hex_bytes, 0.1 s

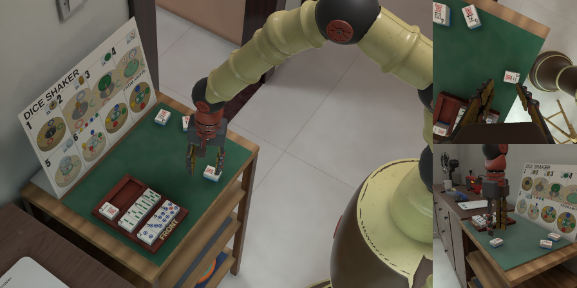R 26 1324 940, -1 100 0, 99 1 -15, 54. Camera 1396, 3 79 61, 100 -4 0

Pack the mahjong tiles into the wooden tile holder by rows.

8378388208097FB8E196E
